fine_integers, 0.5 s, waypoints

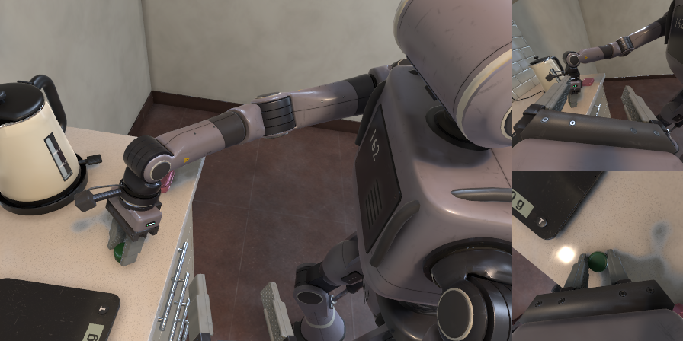R 570 101 19, 24 29 -92, 76 -65 0, 36. L 348 238 201, 30 -95 -8, -88 -25 -41, 94. Camera 347 452 647, 0 -70 -72, -99 -10 11
57027,10145,1877,-26612,-12228,-5239,3557,34759,23838,20095,13131,-14712,16676,9400

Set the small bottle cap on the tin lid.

57172,4835,6863,-27190,-11200,-5250,2448,34759,23838,20099,13131,-14713,16677,9400
